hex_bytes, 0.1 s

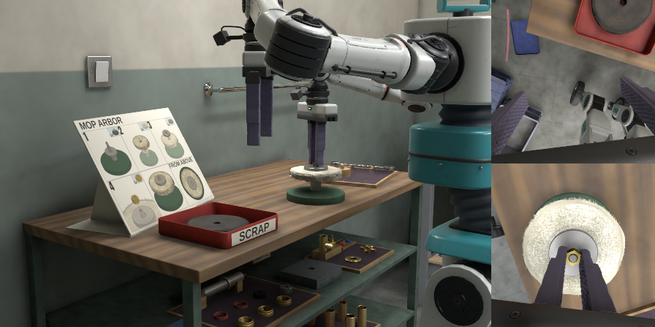R 203 293 1732, 0 100 0, -52 0 85, 18. L 29 153 1217, 0 100 0, 21 0 98, 128. Base. Camera 1227, 0 17 99, 100 1 0

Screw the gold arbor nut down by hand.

8077F58007FF80180DC5E800800800800800800000800800800
